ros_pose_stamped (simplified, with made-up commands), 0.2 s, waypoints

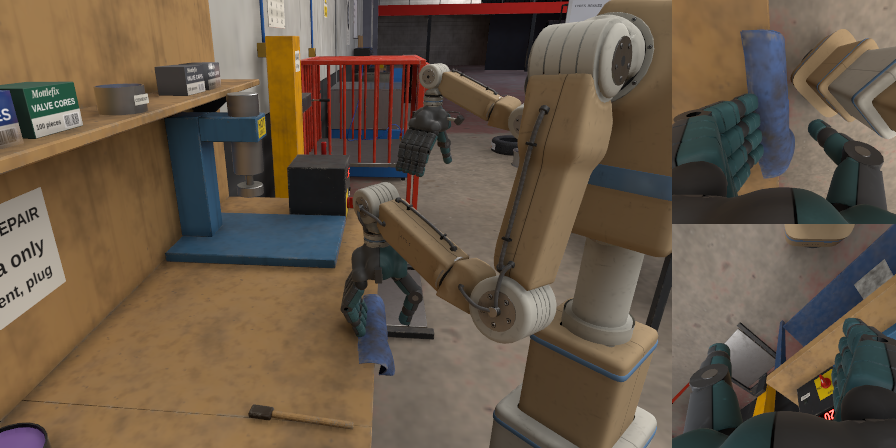R 661 -242 228, 0 0 -100, 0 100 0, 156, tips 0 -96 181, 43 93 184, 14 93 184, -14 93 184, -43 93 184. L 334 284 31, -4 -6 -100, -71 -70 7, 70, tips 0 50 180, 43 -46 183, 14 -46 183, -14 -46 183, -43 -46 183. Camera -265 893 596, 72 -58 -38, -63 -78 -1
right_pose: {position: {x: 0.6615, y: -0.2422, z: 0.2278}, orientation: {x: 0.000, y: -1.000, z: 0.001, w: 0.002}}
right_gripper: {position: 0.1564}
right_thumb: {thumb_x: 0.0000, thumb_y: -0.0958, thumb_z: 0.1806}
right_index: {index_x: 0.0427, index_y: 0.0929, index_z: 0.1837}
right_middle: {middle_x: 0.0142, middle_y: 0.0929, middle_z: 0.1837}
right_ring: {ring_x: -0.0142, ring_y: 0.0929, ring_z: 0.1837}
right_little: {little_x: -0.0427, little_y: 0.0929, little_z: 0.1837}
left_pose: {position: {x: 0.3341, y: 0.2840, z: 0.0308}, orientation: {x: 0.922, y: -0.385, z: -0.009, w: 0.035}}
left_gripper: {position: 0.0704}
left_thumb: {thumb_x: 0.0000, thumb_y: 0.0501, thumb_z: 0.1800}
left_index: {index_x: 0.0427, index_y: -0.0461, index_z: 0.1835}
left_middle: {middle_x: 0.0142, middle_y: -0.0461, middle_z: 0.1835}
left_ring: {ring_x: -0.0142, ring_y: -0.0461, ring_z: 0.1835}
left_little: {little_x: -0.0427, little_y: -0.0461, little_z: 0.1835}

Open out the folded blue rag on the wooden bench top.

right_pose: {position: {x: 0.6615, y: -0.2423, z: 0.2278}, orientation: {x: 0.000, y: -1.000, z: 0.001, w: 0.001}}
left_pose: {position: {x: 0.3209, y: 0.2770, z: 0.0286}, orientation: {x: 0.922, y: -0.385, z: -0.011, w: 0.040}}
left_gripper: {position: 0.0701}
left_thumb: {thumb_x: 0.0000, thumb_y: 0.0503, thumb_z: 0.1801}
left_index: {index_x: 0.0427, index_y: -0.0461, index_z: 0.1836}
left_middle: {middle_x: 0.0142, middle_y: -0.0461, middle_z: 0.1836}
left_ring: {ring_x: -0.0142, ring_y: -0.0461, ring_z: 0.1836}
left_little: {little_x: -0.0427, little_y: -0.0471, little_z: 0.1835}
